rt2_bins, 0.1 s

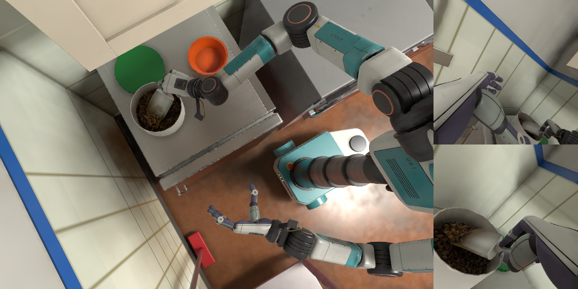R 470 -592 140, 21 -31 -92, 65 -66 38, 7, tips 11 35 121, 22 54 121, 7 59 123, -8 29 64, -17 31 57. L 470 -168 317, 0 -96 -26, -99 3 -13, 93, tips 20 20 118, 24 -117 111, 5 -107 122, -13 -105 120, -28 -102 98. Camera 478 -232 1207, -6 -10 -99, -87 50 0

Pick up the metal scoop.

0 125 127 127 133 115 127 255 128 128 128 128 128 128 128 128 128 128 128 128 128 128 128 128 128 128 128 128 128 0 128 128 128 128 128 128 128 128 128 128 128 128 128 128 128
